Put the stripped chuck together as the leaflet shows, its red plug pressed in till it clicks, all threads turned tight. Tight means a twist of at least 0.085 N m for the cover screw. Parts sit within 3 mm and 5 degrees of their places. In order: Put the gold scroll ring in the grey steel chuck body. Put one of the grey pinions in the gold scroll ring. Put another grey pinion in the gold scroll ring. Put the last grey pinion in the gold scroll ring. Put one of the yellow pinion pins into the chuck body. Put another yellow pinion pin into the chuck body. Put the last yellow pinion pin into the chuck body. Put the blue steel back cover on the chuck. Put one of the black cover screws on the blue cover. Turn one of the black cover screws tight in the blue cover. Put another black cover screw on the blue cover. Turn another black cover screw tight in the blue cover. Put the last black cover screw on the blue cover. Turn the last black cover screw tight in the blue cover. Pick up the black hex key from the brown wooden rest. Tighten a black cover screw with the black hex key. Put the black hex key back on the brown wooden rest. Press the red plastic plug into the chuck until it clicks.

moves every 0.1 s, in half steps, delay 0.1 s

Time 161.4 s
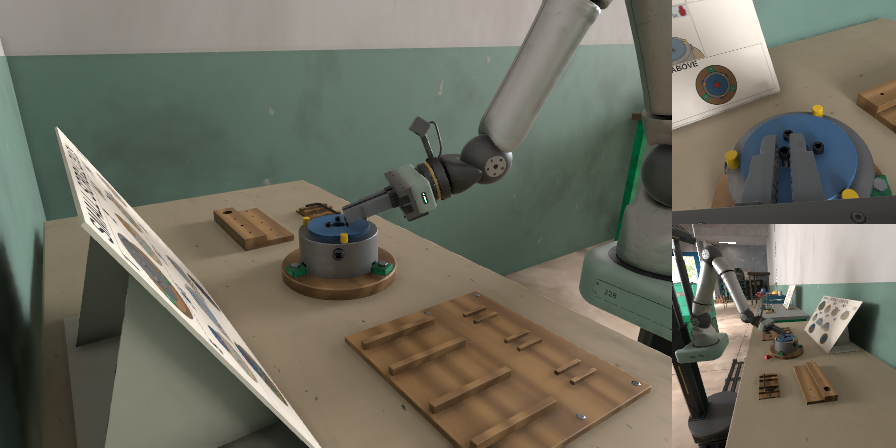C520 R503560426407534491491500600009e603461429

R500508500
hold
hold
R500502500500500500510
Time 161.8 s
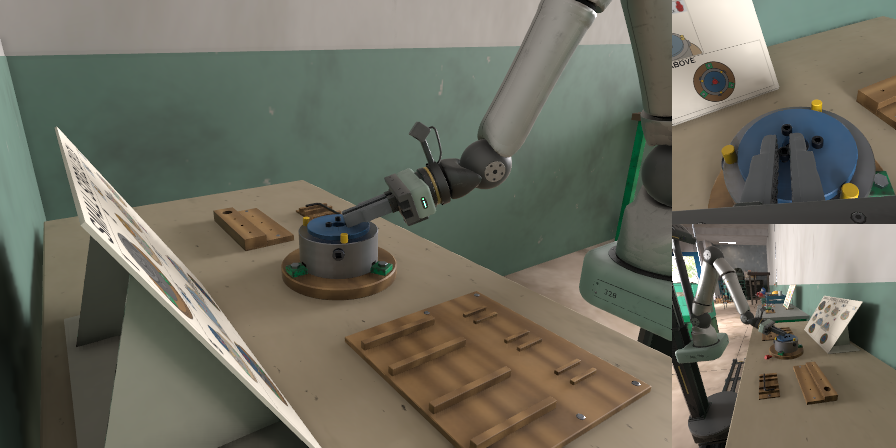C520 R503562426406534492491500600009e602462429

R500502500500500500507
hold
hold
R500492500500500498500
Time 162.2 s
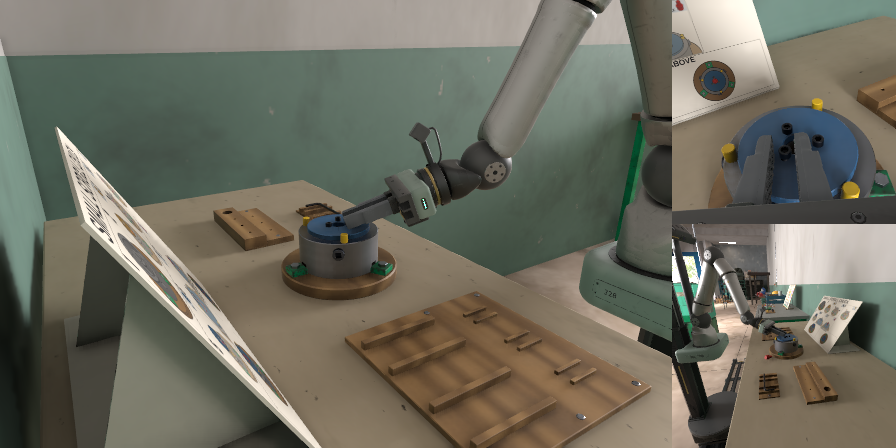C520 R503562426406534492491500600016e601462429

R500480500501500492500
R500478500504502478500
R500490502508504459500
R502498500512500447500
